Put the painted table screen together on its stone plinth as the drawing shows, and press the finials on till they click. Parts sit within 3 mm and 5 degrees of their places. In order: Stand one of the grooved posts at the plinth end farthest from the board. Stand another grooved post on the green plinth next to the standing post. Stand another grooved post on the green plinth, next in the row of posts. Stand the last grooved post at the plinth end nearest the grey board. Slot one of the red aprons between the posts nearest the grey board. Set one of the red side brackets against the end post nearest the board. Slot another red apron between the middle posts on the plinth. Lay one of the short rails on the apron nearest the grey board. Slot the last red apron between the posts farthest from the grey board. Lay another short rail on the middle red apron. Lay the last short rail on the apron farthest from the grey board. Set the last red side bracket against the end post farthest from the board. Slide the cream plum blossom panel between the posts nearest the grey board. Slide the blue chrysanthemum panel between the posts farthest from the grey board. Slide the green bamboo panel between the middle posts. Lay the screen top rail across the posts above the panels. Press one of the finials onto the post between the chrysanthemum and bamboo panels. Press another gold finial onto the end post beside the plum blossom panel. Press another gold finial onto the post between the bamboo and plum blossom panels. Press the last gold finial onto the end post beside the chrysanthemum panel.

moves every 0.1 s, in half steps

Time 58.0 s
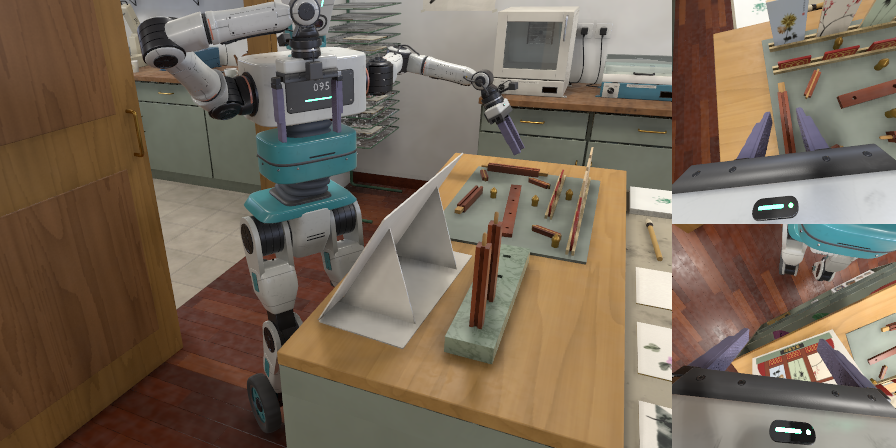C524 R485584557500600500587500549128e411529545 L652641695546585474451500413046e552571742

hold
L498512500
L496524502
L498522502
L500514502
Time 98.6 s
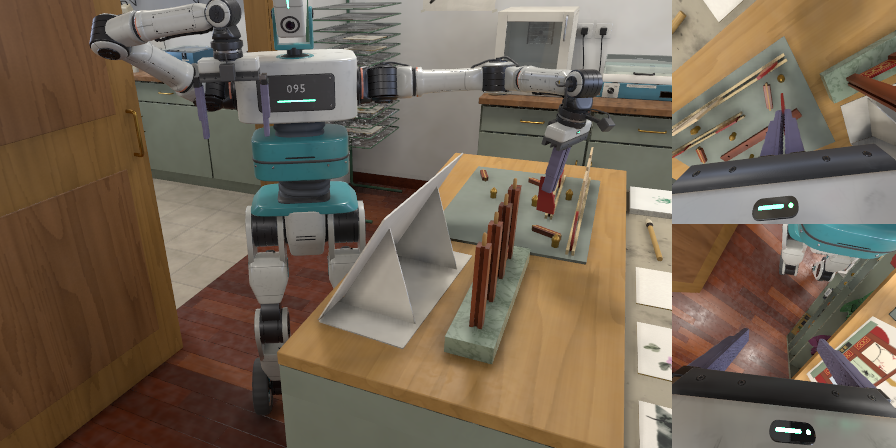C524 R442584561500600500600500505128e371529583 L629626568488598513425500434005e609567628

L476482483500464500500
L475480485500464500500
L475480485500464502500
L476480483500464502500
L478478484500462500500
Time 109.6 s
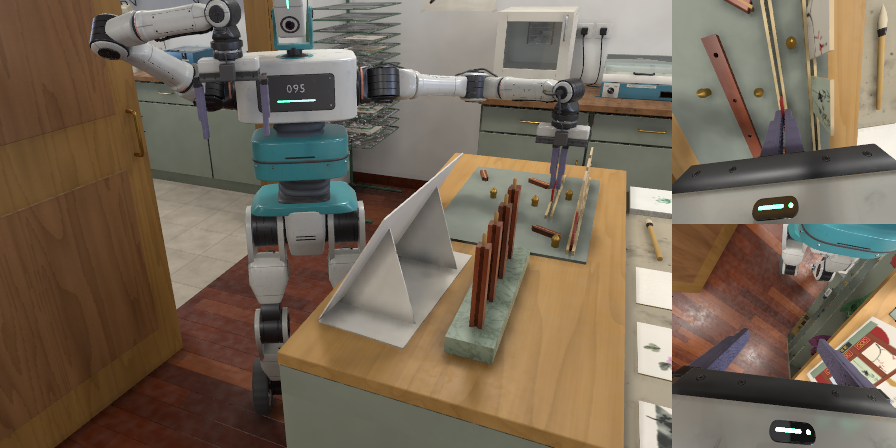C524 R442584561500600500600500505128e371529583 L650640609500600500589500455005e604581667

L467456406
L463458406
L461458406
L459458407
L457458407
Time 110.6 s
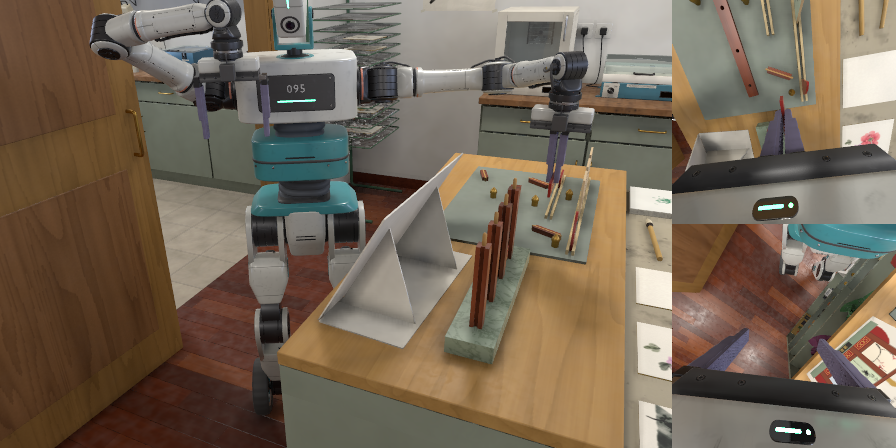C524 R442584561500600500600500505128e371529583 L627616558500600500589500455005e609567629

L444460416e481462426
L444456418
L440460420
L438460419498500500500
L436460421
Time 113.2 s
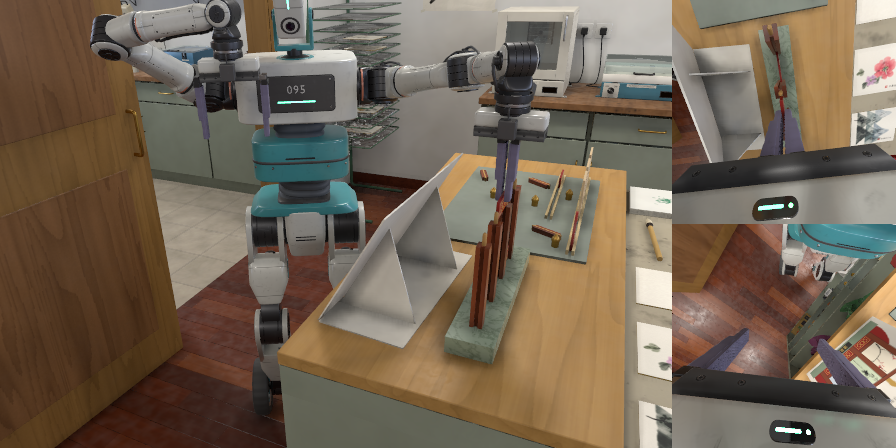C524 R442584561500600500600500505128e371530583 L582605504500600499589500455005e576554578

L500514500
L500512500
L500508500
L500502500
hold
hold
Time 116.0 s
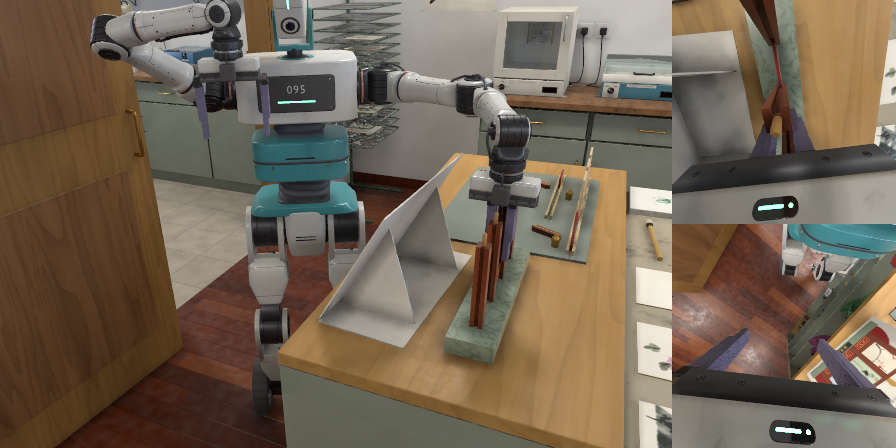C524 R442584561500600500600500505128e371530583 L582634504499600499589500455022e583568580

L504392504500502500500
L505392509502504500500
L510394517502508500500
L517398528500514498500
L529420547500522498500e529460535
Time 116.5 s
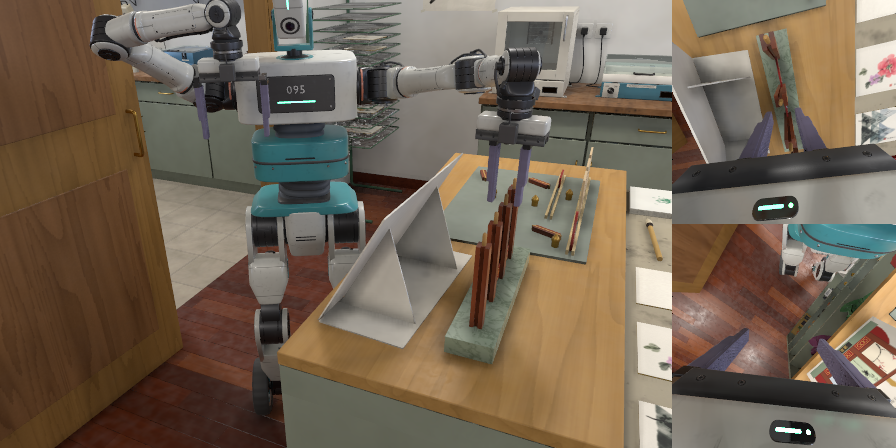C524 R442584561500600500600500505128e371530583 L584605508499600499586500449042e582555582

L542446566502530500500
L551474577502534500500
L552494580500538500500
L550506581500538500500
L550512585502538500500
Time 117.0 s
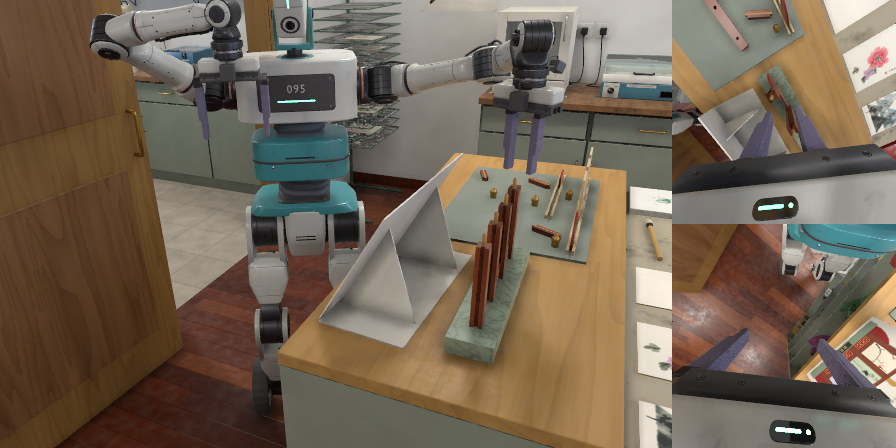C524 R442584561500600500600500505128e371529583 L597598529500600499565499424042e598555601

L550520587502538500500
L548528585502538500500
L548536587502538500500
L548540587502536500500
L546544587502536500500
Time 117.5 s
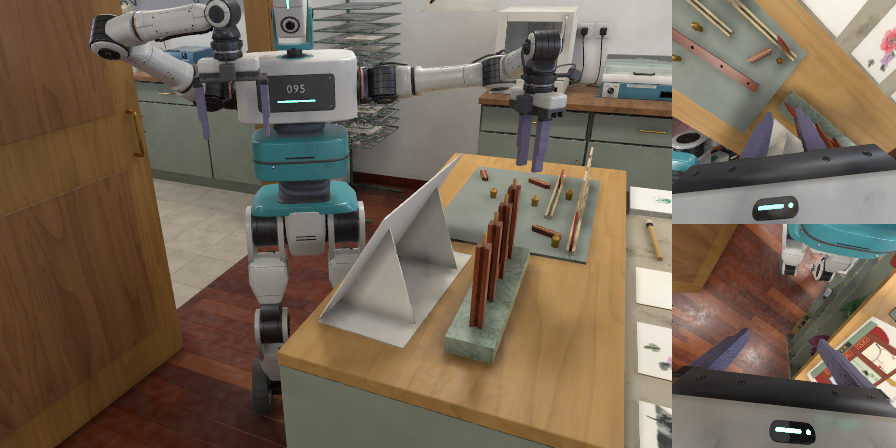C524 R442584561500600500600500505128e371529583 L611606553500600500534500406042e608564624

L544550587502536500500
L544554585502536500500
L544556583502534500500
L542556585500534500500
L542556585500534500500e490532579
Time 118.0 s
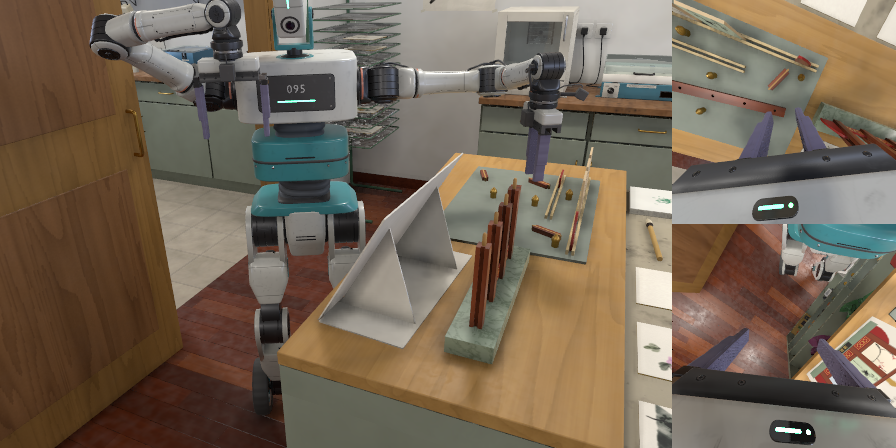C524 R442584561500600500600500505128e371529583 L623621577500600500500500400042e610573648

L542552587502534500500e484534577
L542550587502534500500e481530572
L541546589500534500500e477524572
L543542593500534500500e473522570
L543538595500534500500e472520563
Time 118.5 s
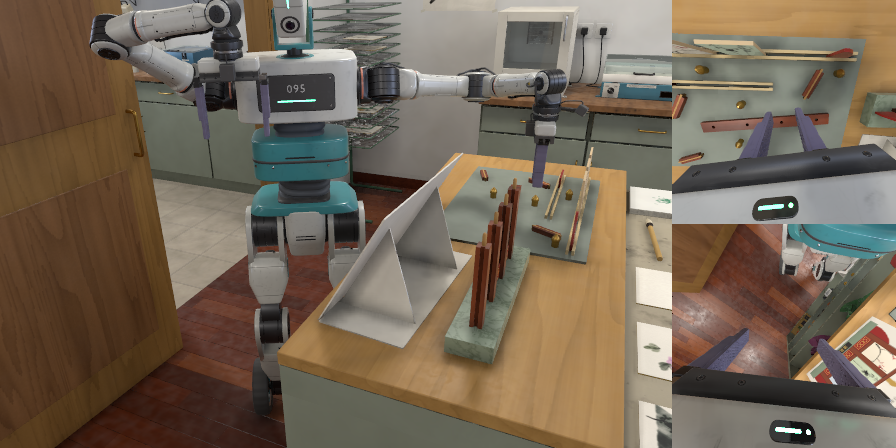C524 R442584561500600500600500505128e371529583 L635634601500600500468500405042e604581668

L543534593500534498500e470514559
L543530595502534498500e471512551
L543526597502534500500e471510545
L542522599500534500500e472504543
L544518599500534500500e474500538
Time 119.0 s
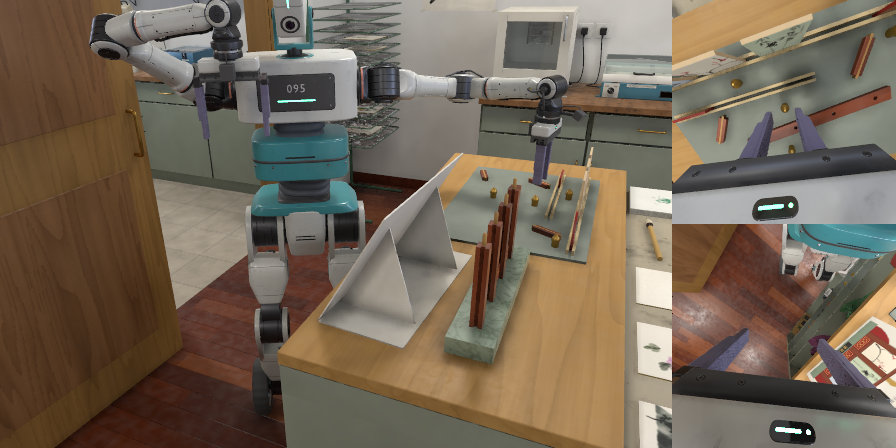C524 R442584561500600500600500505128e371529583 L646642628500600500440500420042e596584682

L542514599500534498500e477496534
L542510599500534498500e481496526
L542506599500532500500e486494519
L541506597502530500500e489494513
L534508582502528498500
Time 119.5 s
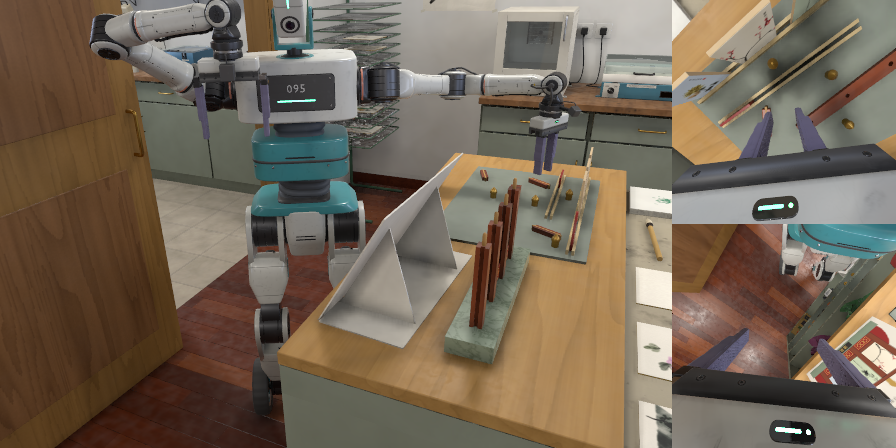C524 R442584561500600500600500505128e371529583 L658645655500600500419500442042e591583689

L524510559502522498500
L515512534
L507512515500504500500
L504510504
hold
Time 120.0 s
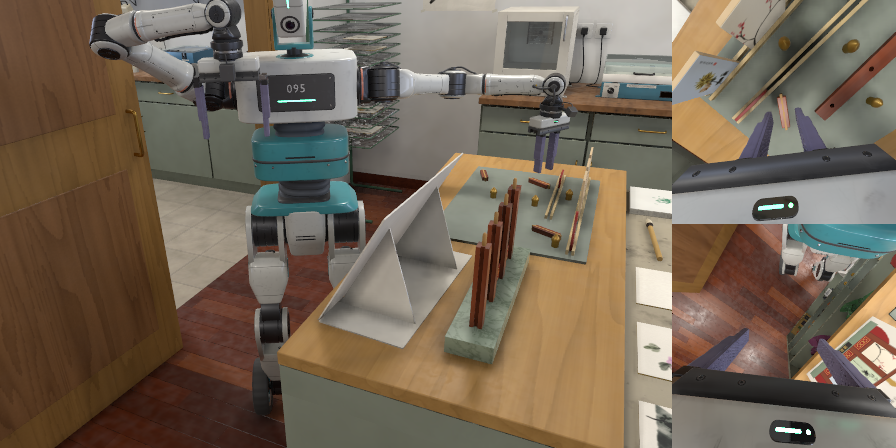C524 R442584561500600500600500505128e371529583 L662648665500600500413500451042e591583689

L500502500
hold
hold
L500524500
L502546500
L504552498e499524494
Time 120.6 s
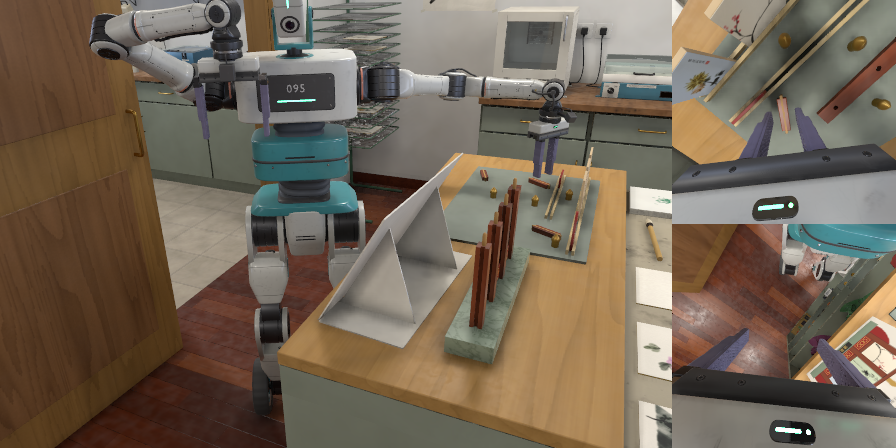C524 R442584561500600500600500505128e371529583 L662654665500600500413500451042e591584689

L502546498500500498460e501526494
L500528500500500498460
L500512502500498500460
L500504500
L500500498500500500462
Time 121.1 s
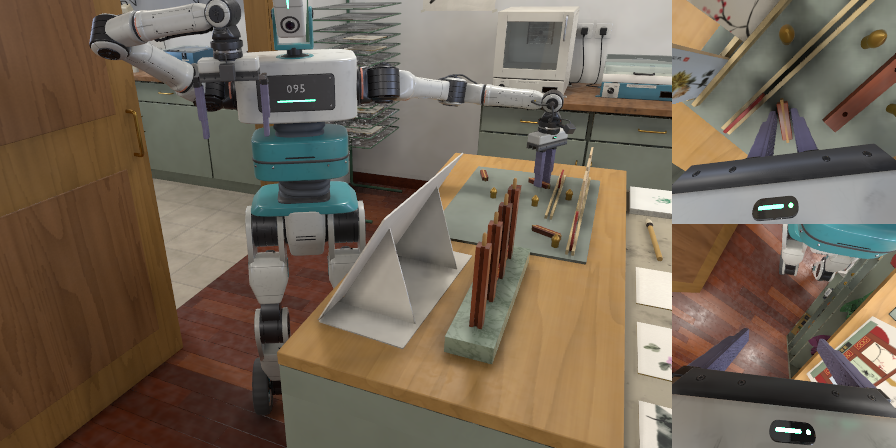C524 R442584561500600500600500505128e371529583 L662661665500600500413500450019e591588688

hold
hold
hold
hold
L499462494500502500500
L496428481500504500500
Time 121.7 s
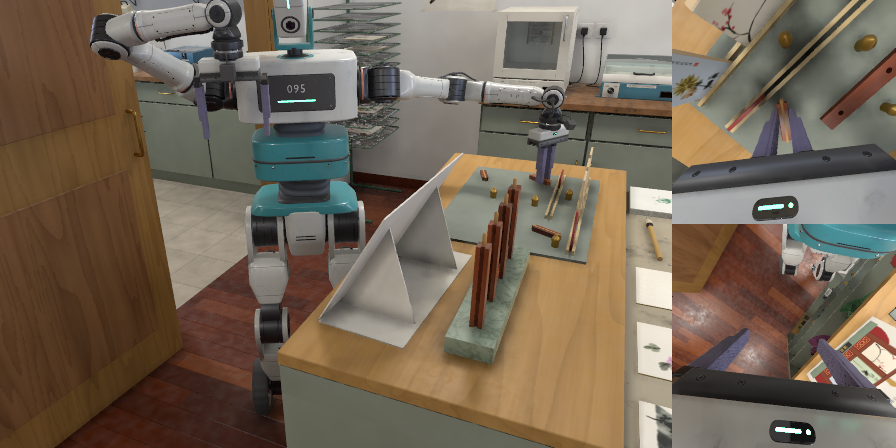C524 R442584561500600500600500505128e371529583 L662655663501600500413501451019e591586688

L491424453500508500500
L488436422498512500500e516484485
L485446406498516500500e522488476
L484452404498516500500e523490472
L480452401498516500500e523492468
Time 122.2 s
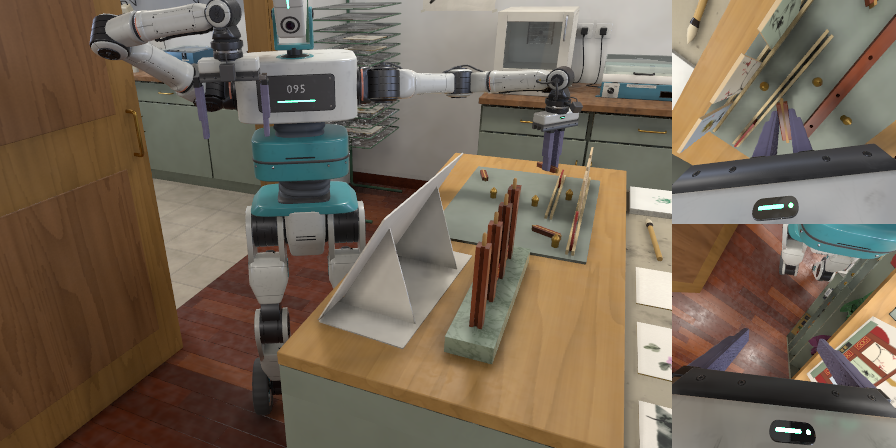C524 R442584561500600500600500505128e371529583 L658638641502600499407501463019e595581684

L478454401498518500500
L476456403498518500500
L474454403496516500500e524472464
L470456402496516500500
L467458404498518502500
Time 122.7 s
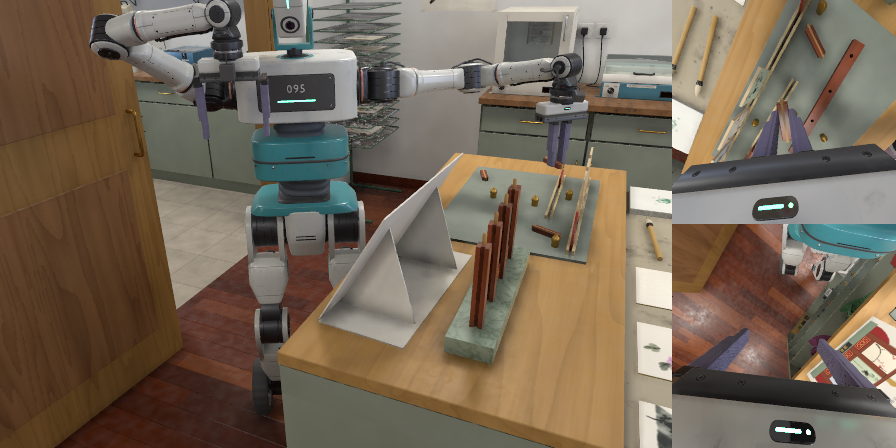C524 R442584561500600500600500505128e371529583 L651626614502600496402501479019e602575674

L465458404498518502500
L463460404496518500500
L461460406496518500500
L459460405498518500500
L455462407498518500500
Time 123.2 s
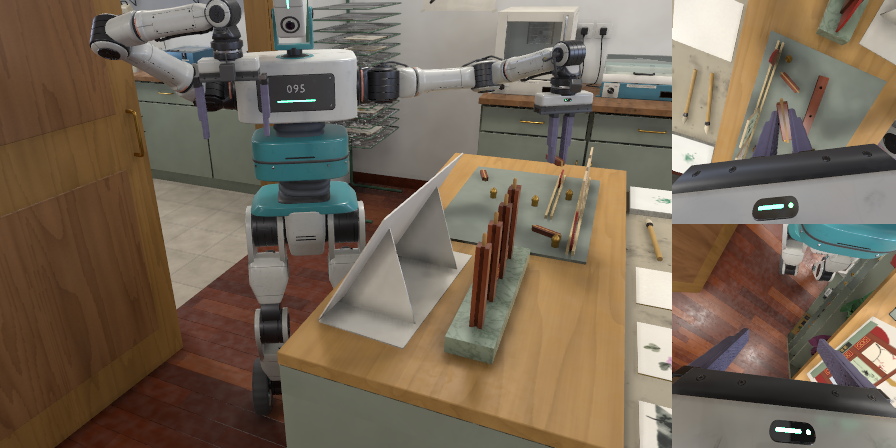C524 R442584561500600500600500505128e371529583 L640615587501600494400501496019e608572657

L453462407496518500500
L451464409496518502500
L449466410498518502500
L445466410498518500500
L443466410496518500500
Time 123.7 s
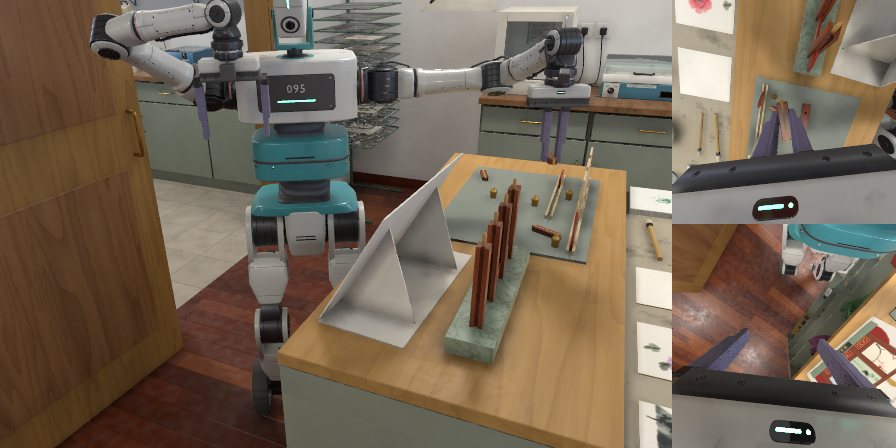C524 R442584561500600500600500505128e371529583 L625605562499600492401500514019e610569636

L440468414496518500500e491480427
L438470415496518500500e487476428
L434472417498520502500e482476424
L432474417498518502500
L430474419496518500500
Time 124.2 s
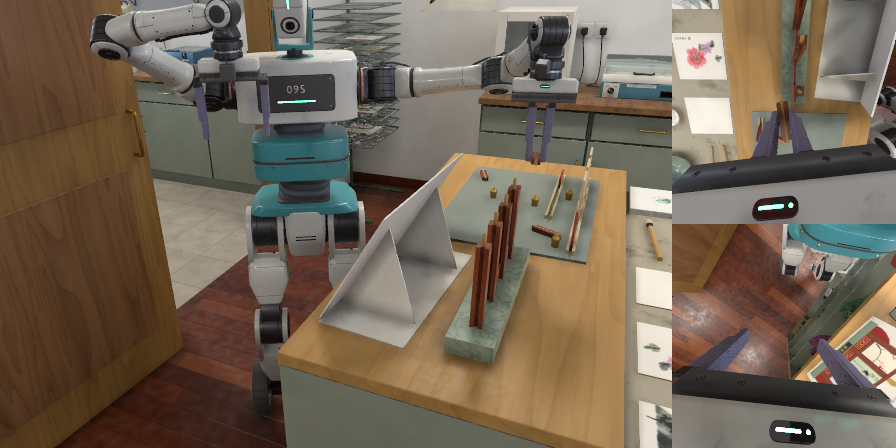C524 R442584561500600500600500505128e371529583 L607597539497599490405500531019e606563615

L430478421496518500500
L429488425496518502500
L433502431498518502500
L454518455498512500500
L478530478498504500500
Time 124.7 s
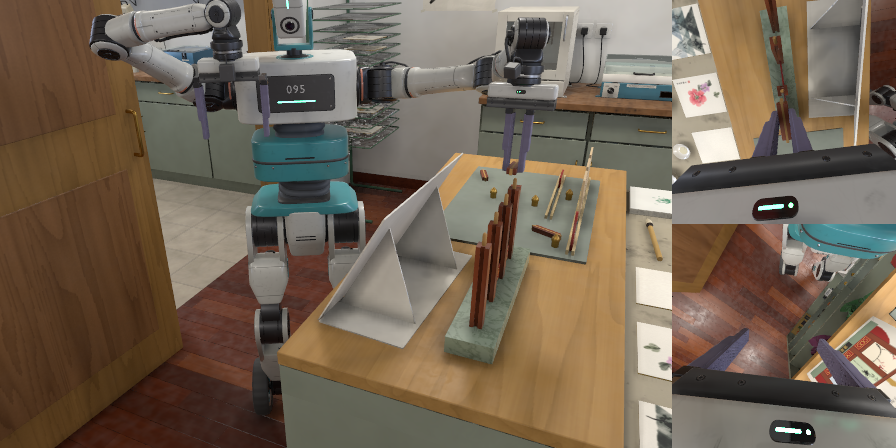C524 R441584561500600500600500505128e371529583 L592596522495599489410500544019e597560598

L495526493
L500516500
L500508500
L500504500
hold
hold
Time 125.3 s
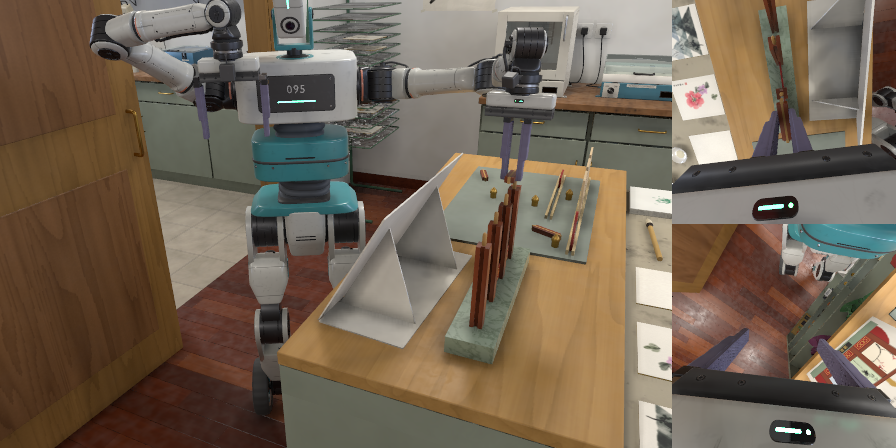C524 R442584561500600500600500505128e371529583 L591601522495599489410500544019e598562599

hold
hold
L500514500
L500528500
L500534500
L500530500
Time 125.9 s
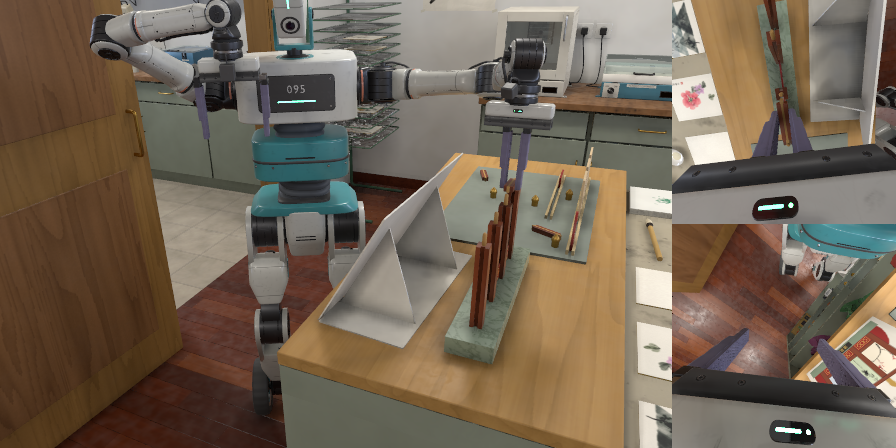C524 R442584561500600500600500505128e371529583 L591606522495599489410500544019e599564600

L500522500
L500516502
L502512504
L504512504
L502518502
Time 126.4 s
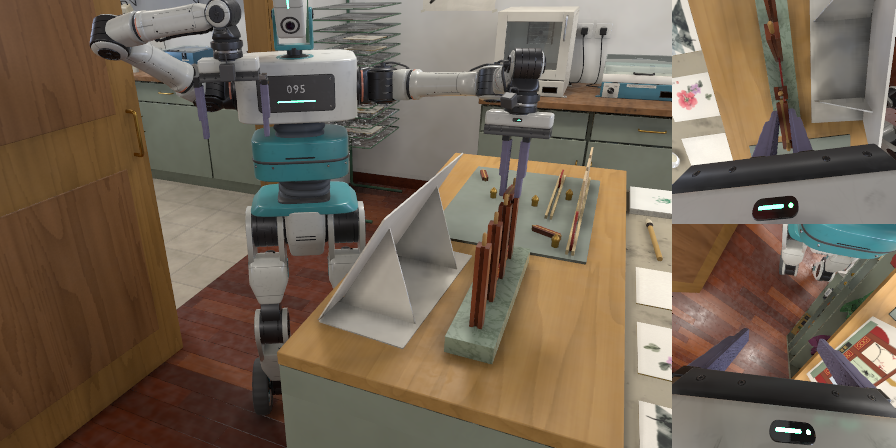C524 R442584561500600500600500505128e371529583 L591611522495599488410500544019e600566601

L500522502
L500516502
hold
hold
hold
L500528498511500495500
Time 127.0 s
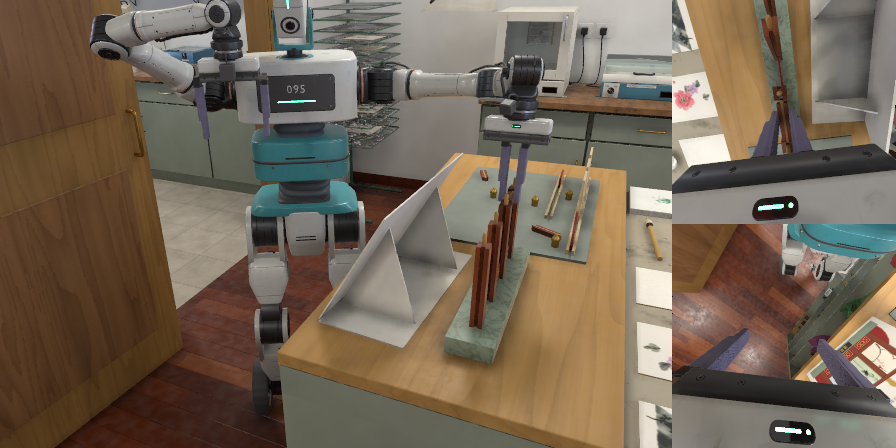C524 R442584561500600500600500505128e371529583 L591613522495599489410500544019e601567602

L498556496519500492500
L498570496515500493500
L500572498509500495500
L500574500
L498572500
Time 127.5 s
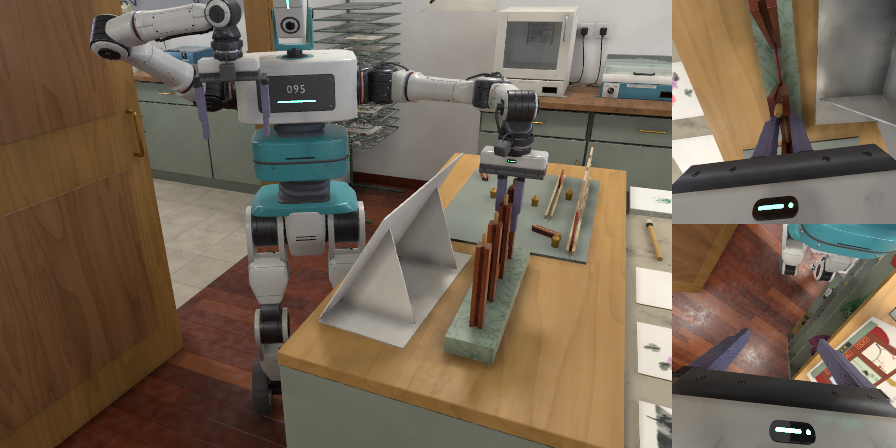C524 R442584561500600500600500505128e371529583 L591632522500600500410500544019e597572596

L500566500
L500556500500500500517
L500536500
L500516498
hold
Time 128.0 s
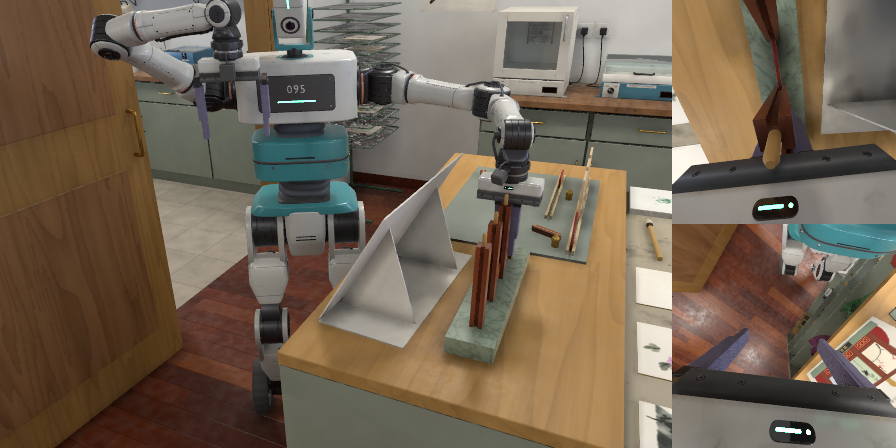C524 R442584561500600500600500505128e371529583 L591644522500600500410500544020e597577597

L500502500
hold
hold
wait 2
L500462500e502480502
L500424500500500500492
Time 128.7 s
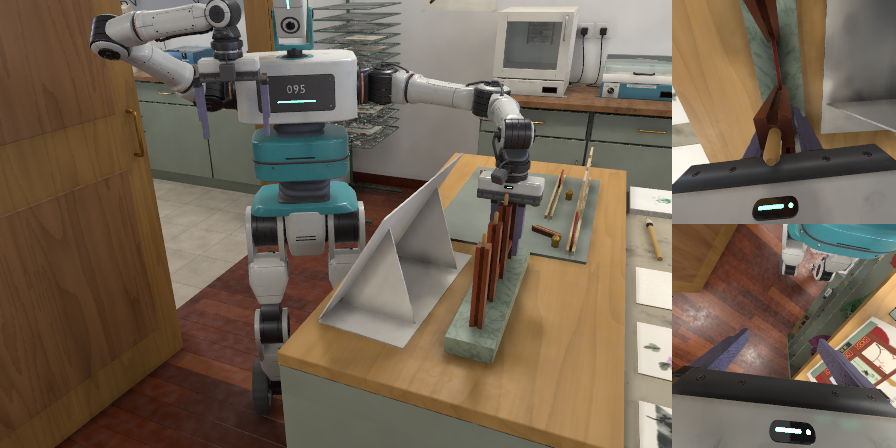C524 R442584561500600500600500505128e371529583 L591641522500600500410500544036e597575597

L500404502
L504398504
L509396507
L515398514
L526404523
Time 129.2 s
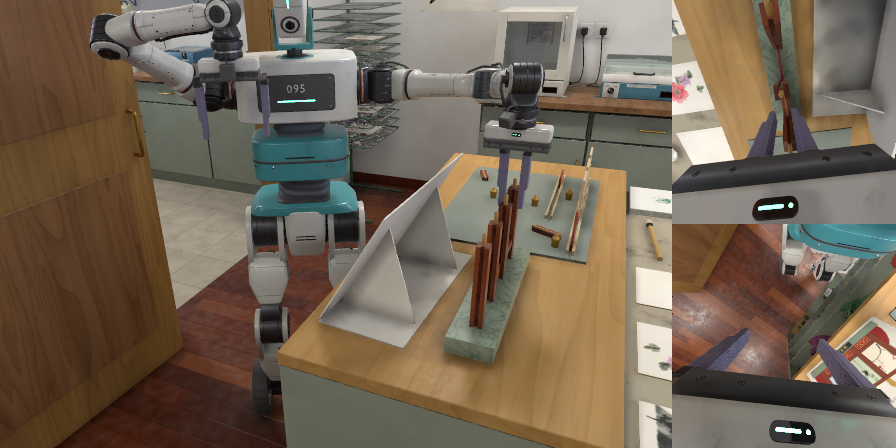C524 R442584561500600500600500505128e371529583 L593613523500600500410500544028e597565596

L539412534
L557434548500500500500
L571458557
L578486564
L578506566
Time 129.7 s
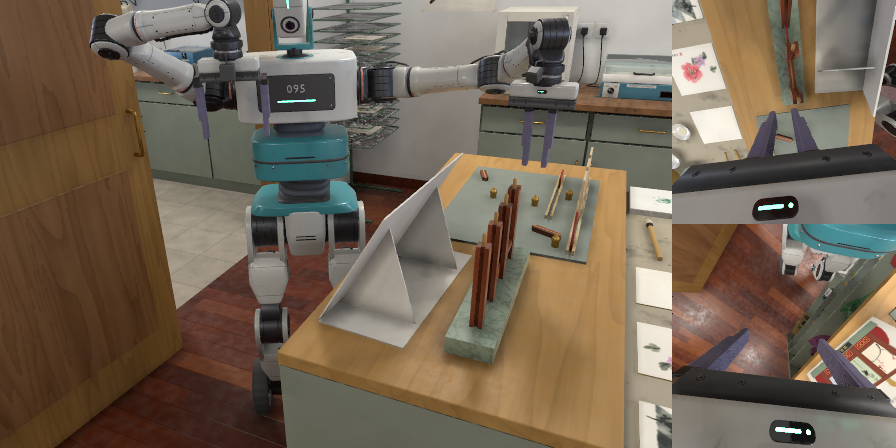C524 R442584561500600500600500505128e371529583 L609598537500600499410500544028e602561606

L576516568
L573520572
L571522575
L569524577
L566524579
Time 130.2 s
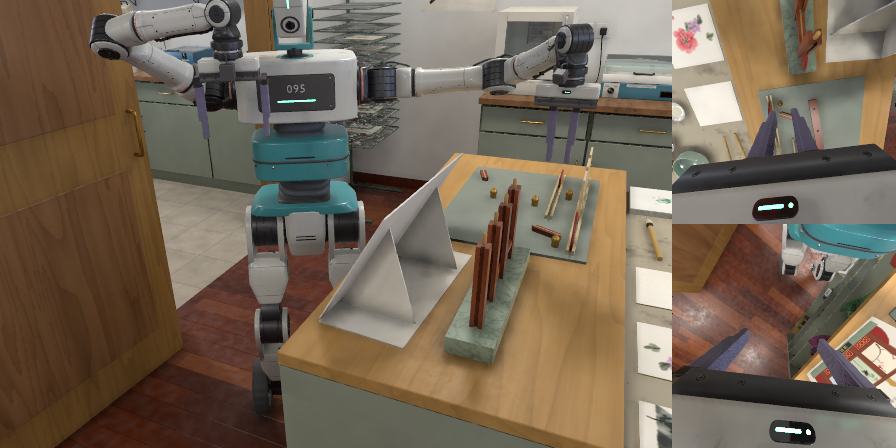C524 R442584561500600500600500505128e371529583 L629603557500600499410500544028e608566623

L562526581502502500500
L558528582
L556528584
L554528586
L552530588
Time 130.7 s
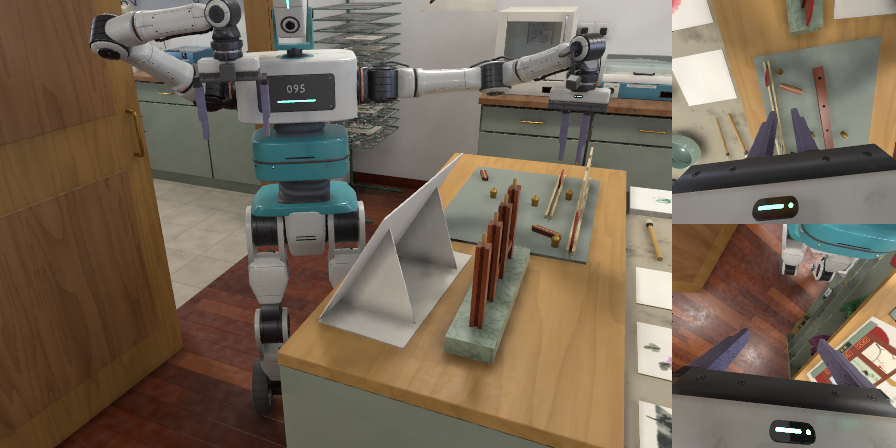C524 R442584561500600500600500505128e371529583 L644610578500600500411500545028e610570641

L550532587
Re500500500 L548534587e492518558
L543534589
L541534589
L541534593
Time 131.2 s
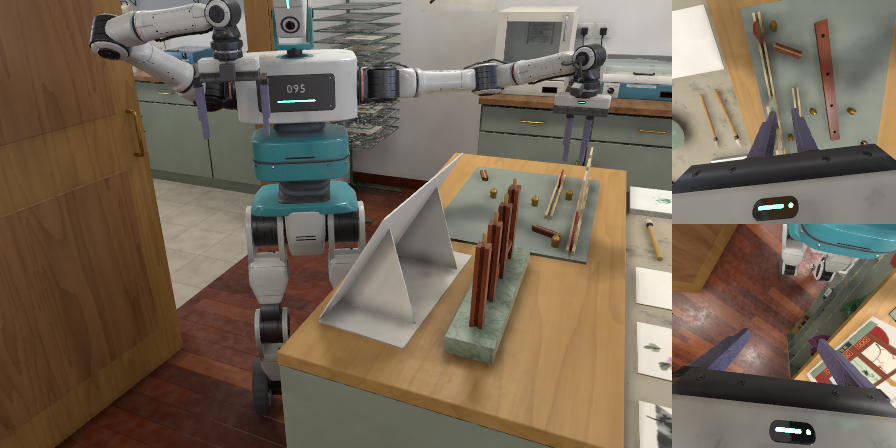C524 R442584561500600500600500505128e371529583 L657620603500600500411500545028e608574657

L539534592e485512547
L535536592e486512543
L533538592e486510539
L533536592e487510533
L531536594500502500500e487510529
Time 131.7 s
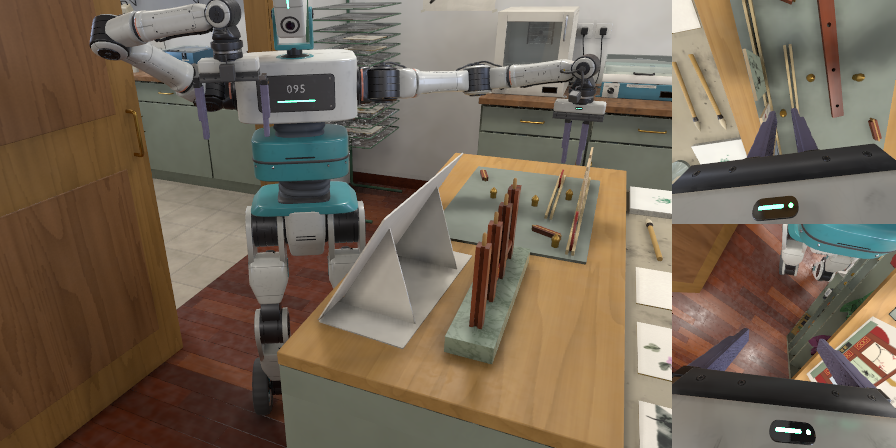C524 R442584561500600500600500505128e371529583 L668631631499600500411500545028e604576668

L531538594
L529540593
L527538591
L523536589
L519530574
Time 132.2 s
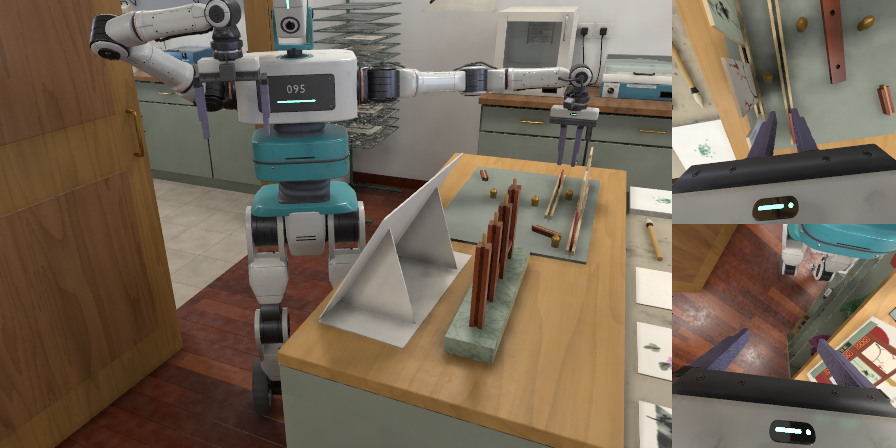C524 R442584561500600500600500505128e371529583 L676641656499600499411500546028e603577672

L513522554
L509514531
L506508519
L503504508
L502502504
